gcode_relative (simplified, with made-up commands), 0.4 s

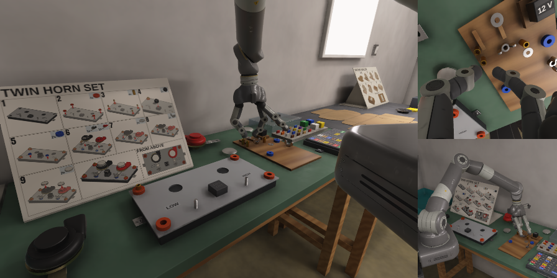R 624 146 70, 0 -9 -100, -6 -99 9, 16, tips 0 -21 176, 30 124 157, 0 18 178, -30 125 157. Camera -110 383 327, 93 -10 -36, -11 -99 0

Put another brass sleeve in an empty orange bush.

G91 G1 X1.5 Y3.6 Z-21.6 A-3.5 B-9.4 C4.7 S16.3
